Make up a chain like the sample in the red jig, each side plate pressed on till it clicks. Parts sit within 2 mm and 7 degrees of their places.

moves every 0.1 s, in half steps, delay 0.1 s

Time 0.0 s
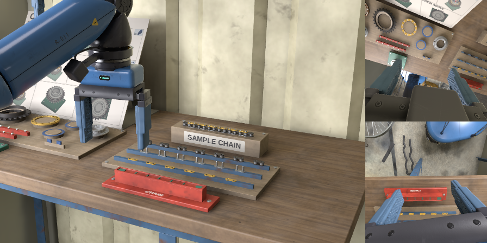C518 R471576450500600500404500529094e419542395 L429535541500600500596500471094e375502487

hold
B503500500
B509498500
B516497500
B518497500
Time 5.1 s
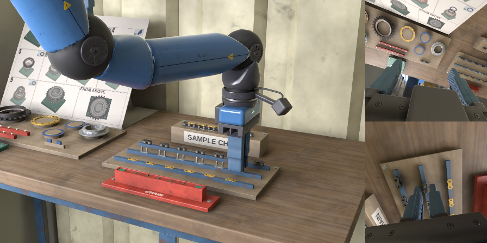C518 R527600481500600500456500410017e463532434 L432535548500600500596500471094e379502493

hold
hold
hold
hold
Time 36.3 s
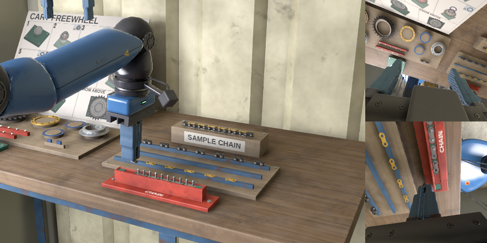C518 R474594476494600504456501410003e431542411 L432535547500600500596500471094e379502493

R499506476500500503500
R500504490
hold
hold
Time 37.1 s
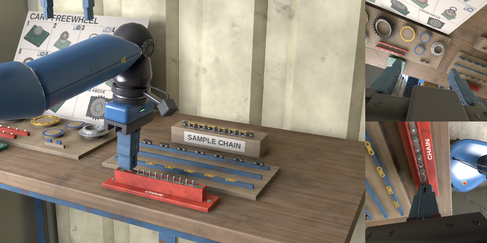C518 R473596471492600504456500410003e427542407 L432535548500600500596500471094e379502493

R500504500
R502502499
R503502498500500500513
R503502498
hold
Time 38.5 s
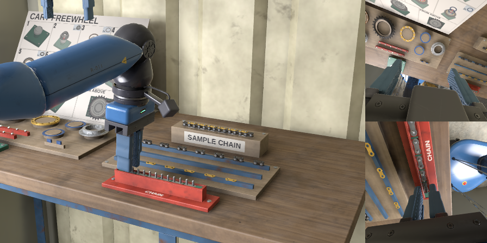C518 R474595471492600504456500410016e427542407 L432535548500600500596500471094e379502493

R505492555
R507498576498500497500
R507500586498500497500
R508504591499502496500
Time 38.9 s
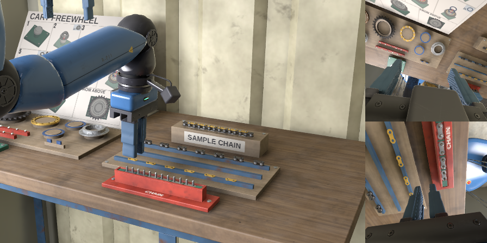C518 R475593484495600503455500411016e433542415 L432535547500600500596500471094e379502493

R509506589499502496500
R508506588499500496500
R508508588499500496500
R508510581499502496500
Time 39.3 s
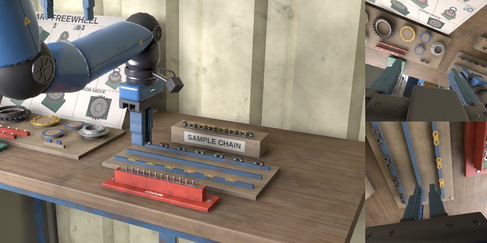C518 R477595504498600501455500411016e441539431 L432535548500600500596500471094e379502493

R507512571
R506510549500500497500
R503504526
hold
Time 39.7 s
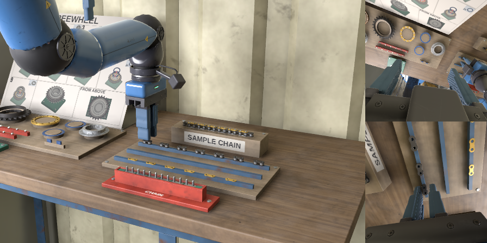C518 R479598518500600500454500411016e445533445 L432535548500600500596500471094e379502493

R500498500
hold
R500500500
R498502501
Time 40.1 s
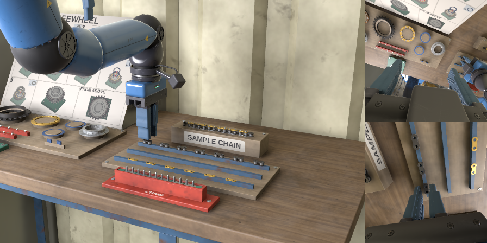C518 R479598518500600501454501411016e446532445 L432535547500600500596500471094e379502493

R498510501
R499516498500498500500
R499512498
R499506498
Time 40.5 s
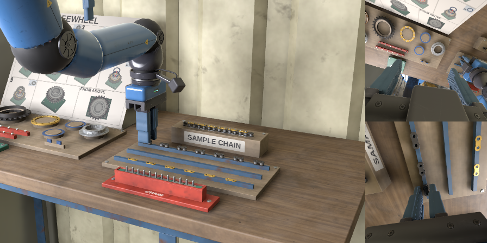C518 R479600518500600500455500411016e446532446 L432535548500600500596500471094e379502493

R500502500
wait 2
R500500500500500500491
hold
R499498498
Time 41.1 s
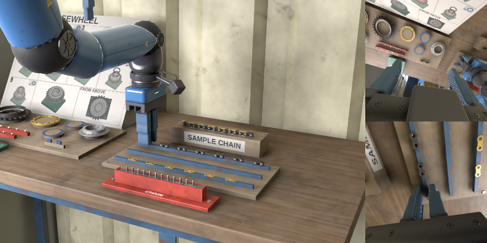C518 R479601518500600500455500411016e446532446 L432535548500600500596500471094e379502493

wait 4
R500500500500500500496
hold
hold
R500486500
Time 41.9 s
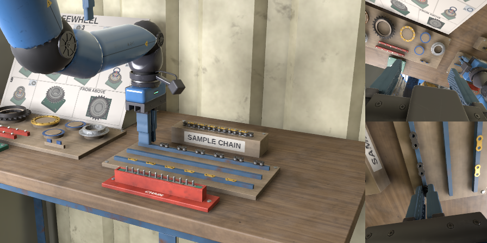C518 R479601518500600500455500411010e446532446 L432535548500600500596500471094e379502493

R499474496
R496474472
R492480445
R489484425
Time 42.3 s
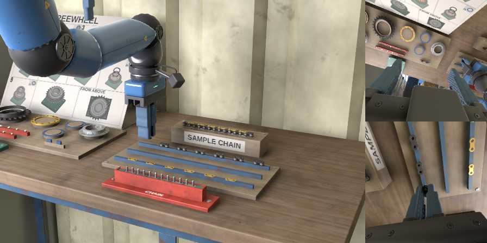C518 R478596516500600501455501411010e445534443 L432535548500600500596500471094e379502493

R489488415
R488490410
R488494410
R486498412
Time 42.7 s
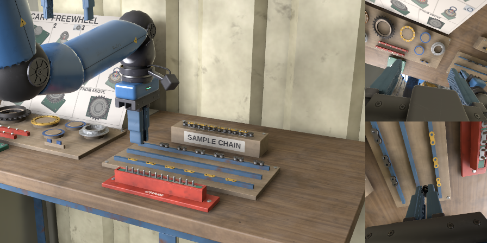C518 R476593498500600501455501411010e438540427 L432535547500600500596500471094e379502493

R486500414497498500500
R488502420
R490502429
R493504452
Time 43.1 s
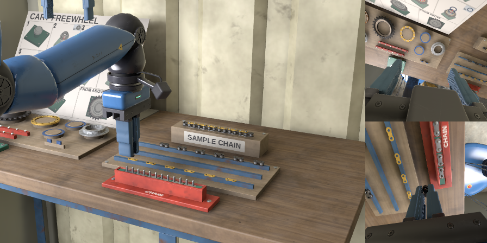C518 R473593479500600500455500410010e430542411 L432535548500600500596500471094e379502493

R497504474
R500502490
hold
hold
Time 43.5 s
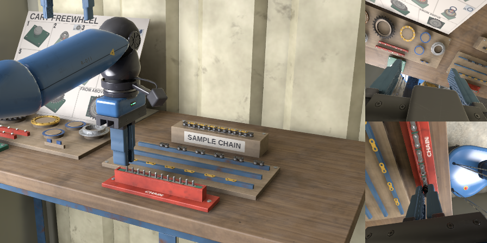C518 R471594472500600500456500410010e427542406 L432535547500600500596500471094e379502493

hold
hold
R497504500
R498508501
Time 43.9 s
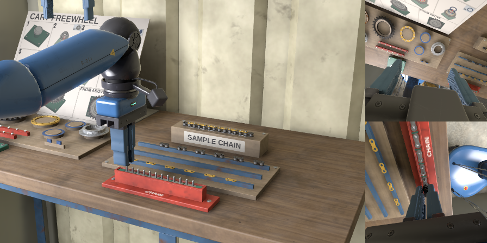C518 R471594472500600500455500410010e427542406 L432535547500600500596500471094e379502493

R500510500
R500510500
R500508500
R500508500
